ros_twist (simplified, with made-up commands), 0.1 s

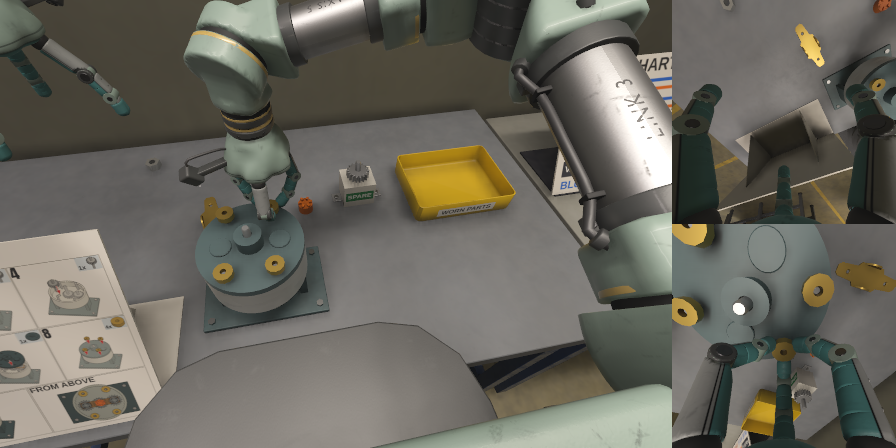R 461 27 169, 0 0 -100, 100 -9 0, 21, tips 0 -19 145, 16 10 145, -16 9 146. L 554 287 308, 0 0 -100, 0 -100 0, 142, tips 0 82 147, 71 -41 147, -71 -41 147. Camera 101 -12 568, 60 -11 -79, -18 -98 0

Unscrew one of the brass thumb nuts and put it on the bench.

right_twist: {linear: {x: -0.004, y: 0.001, z: -0.005}, angular: {x: 0.00, y: 0.00, z: 0.22}}
right_gripper: {position: 0.006}
right_thumb: {thumb_x: 0.000, thumb_y: 0.000, thumb_z: 0.000}
right_index: {index_x: 0.000, index_y: 0.000, index_z: 0.000}
right_middle: {middle_x: 0.000, middle_y: 0.000, middle_z: 0.000}
left_twist: {linear: {x: 0.000, y: 0.000, z: 0.000}, angular: {x: 0.00, y: 0.00, z: 0.00}}
left_gripper: {position: 0.142}
left_thumb: {thumb_x: 0.000, thumb_y: 0.000, thumb_z: 0.000}
left_index: {index_x: 0.000, index_y: 0.000, index_z: 0.000}
left_middle: {middle_x: 0.000, middle_y: 0.000, middle_z: 0.000}
